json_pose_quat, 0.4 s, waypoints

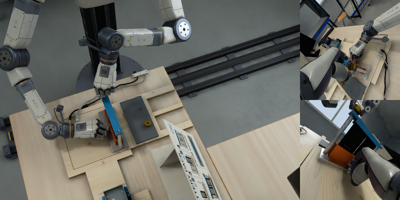R 541 -171 38, 18 64 -75, 19 73 66, 0, tips 21 44 80, 17 48 124, 6 44 74, -10 40 66, -23 39 60. L 452 -137 197, 0 0 -100, -82 57 0, 9, tips 13 -31 124, 16 -67 125, 7 -44 70, -10 -42 62, -21 -41 56. Camera 1143 -248 1340, -45 20 -87, 37 93 2
{"right": {"position": [0.541, -0.171, 0.038], "rotation": [0.050, 0.123, 0.928, 0.349], "gripper": 0.000, "thumb": [0.021, 0.044, 0.080], "index": [0.017, 0.048, 0.124], "middle": [0.006, 0.044, 0.074], "ring": [-0.010, 0.040, 0.066], "little": [-0.023, 0.039, 0.060]}, "left": {"position": [0.452, -0.137, 0.197], "rotation": [0.001, -0.461, 0.887, 0.001], "gripper": 0.009, "thumb": [0.013, -0.031, 0.124], "index": [0.016, -0.067, 0.125], "middle": [0.007, -0.044, 0.070], "ring": [-0.010, -0.042, 0.062], "little": [-0.021, -0.041, 0.056]}}

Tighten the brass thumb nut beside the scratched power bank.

{"right": {"position": [0.540, -0.172, 0.026], "rotation": [0.047, 0.124, 0.931, 0.341], "thumb": [0.021, 0.045, 0.080], "index": [0.020, 0.033, 0.117], "middle": [0.006, 0.044, 0.075], "ring": [-0.010, 0.040, 0.067]}, "left": {"position": [0.454, -0.137, 0.195], "rotation": [0.000, -0.461, 0.887, 0.002], "gripper": 0.000, "thumb": [0.012, -0.054, 0.119], "index": [0.022, -0.045, 0.118]}}
